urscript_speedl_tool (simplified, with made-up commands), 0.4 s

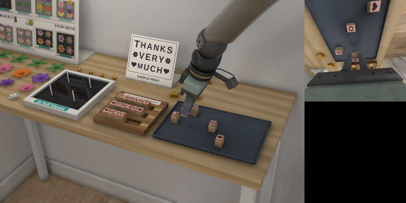R 73 644 948, -26 96 12, -44 -1 -90, 21. Base. Camera 705, -2 55 84, 100 4 0

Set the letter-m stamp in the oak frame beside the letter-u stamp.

speedl(in_tool([-0.184, 0.081, 0.021, 0.02, -0.01, 0.01]), a=5)
rq_move(255)
set_base([0.000, 0.000, 0.000])
